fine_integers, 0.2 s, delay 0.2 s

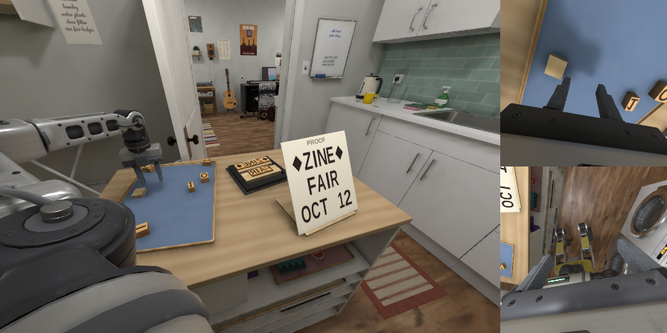R 300 -163 430, 0 0 -100, 0 -100 0, 110. L 197 649 66, 0 0 -100, 93 -36 0, 45. Base. Head 45 32. Camera 103 63 413, 60 60 -52, 71 -71 0
29984,-16267,42979,31414,9,0,11000,19725,64881,6580,25888,17704,10,4467,0,0,0,7849,5520

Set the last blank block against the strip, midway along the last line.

30016,-16279,42957,31414,3,5,11000,14913,67516,5732,27602,15007,-19,4467,0,1,0,7838,5515
